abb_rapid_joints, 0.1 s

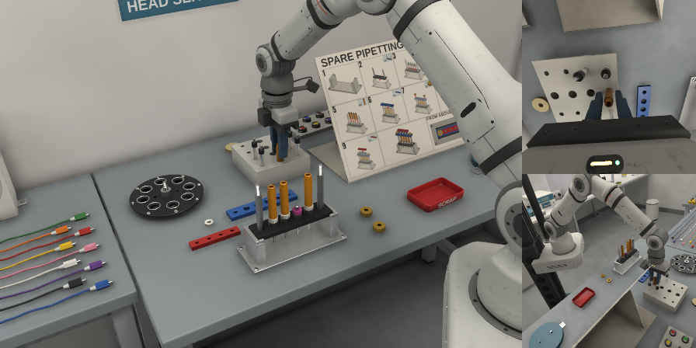R joints 38 46 83 0 51 98, 552 -388 76, 0 0 -100, -69 72 0, 23. Torso joints 484. Base. Camera 234 622 665, 29 -80 -52, -95 -31 -6
MoveAbsJ [38.3,46.2,83.0,0.1,50.6,97.6], vmax, fine, tool0;
g_MoveTo 22.9;
Set_torso [484.1];
Set_base [0.0,0.0,0.0];

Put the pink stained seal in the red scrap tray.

MoveAbsJ [38.3,45.3,82.8,0.1,51.7,97.6], vmax, fine, tool0;
